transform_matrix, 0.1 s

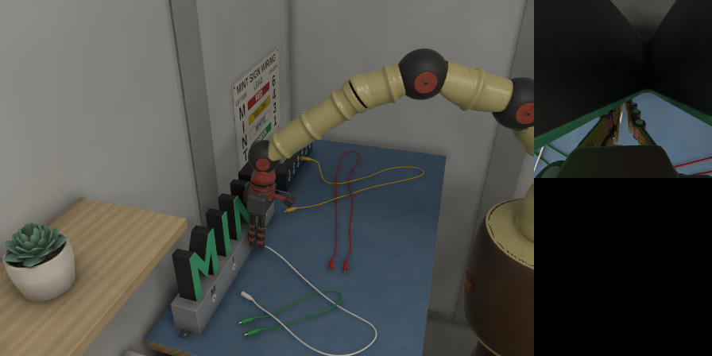R 789 19 55, 11 -3 -99, -21 -98 1, 10. Base. Camera 572 1056 909, 15 -84 -52, -99 -15 -4
matrix: 0.972 -0.206 0.110 0.789 -0.204 -0.978 -0.032 0.019 0.114 0.008 -0.993 0.055; gripper: 0.010
base: 0.000 0.000 0.000

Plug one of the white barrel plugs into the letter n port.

matrix: 0.970 -0.207 0.129 0.796 -0.204 -0.978 -0.034 0.017 0.134 0.006 -0.991 0.056; gripper: 0.000
